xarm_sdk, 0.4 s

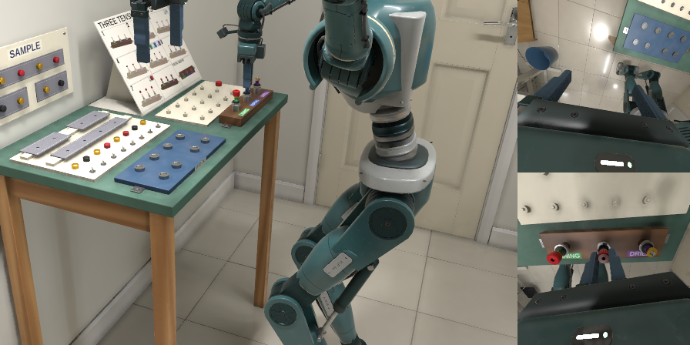R 394 -178 945, 0 0 -100, 16 -99 0, 19. L 333 464 1206, 0 0 -100, 0 -100 0, 110. Base. Camera -126 1332 1466, 26 -85 -45, -95 -32 5
right.set_servo_cartesian([393.6, -178.4, 944.9, 179.9, -0.1, 9.5])
right.set_gripper_position(148)
left.set_servo_cartesian([333.0, 464.3, 1205.5, -180.0, 0.0, 0.1])
left.set_gripper_position(850)
base.move(0.0, 0.0, 0.0)

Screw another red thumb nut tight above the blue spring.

right.set_servo_cartesian([393.6, -178.2, 944.8, 179.9, -0.1, -43.4])
right.set_gripper_position(101)
left.set_servo_cartesian([332.9, 464.4, 1205.1, -180.0, -0.1, 0.1])
base.move(0.0, -0.2, 0.0)
